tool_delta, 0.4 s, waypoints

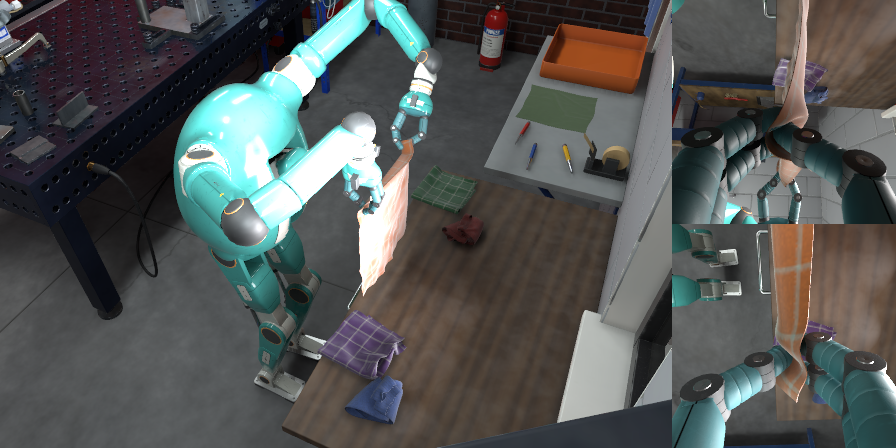R 28 929 1005, 5 100 8, 91 -1 -42, 0, tips 0 -2 142, 12 5 145, -12 6 145. L 145 955 1267, -30 70 -64, 91 0 -42, 0, tips 0 1 142, 12 -4 145, -12 -6 146. Base. Camera 2078, -3 70 71, 100 4 0

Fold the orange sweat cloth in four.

R495454538501500500500t500515491i500485492m500485493 L528454528500500500500t500485491i500512494m500516492
